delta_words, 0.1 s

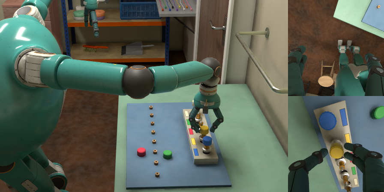R 215 784 1172, 0 100 0, -99 0 17, 35, tips 0 -27 145, 12 25 146, -12 25 146. L -224 568 1618, 0 100 0, 33 0 -94, 126, tips 0 75 145, 12 -74 147, -12 -74 147. Base. Camera 880, 0 49 87, 100 0 0

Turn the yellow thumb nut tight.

R ccw 27 open 1t500500500i500500500m500500500 L right 0
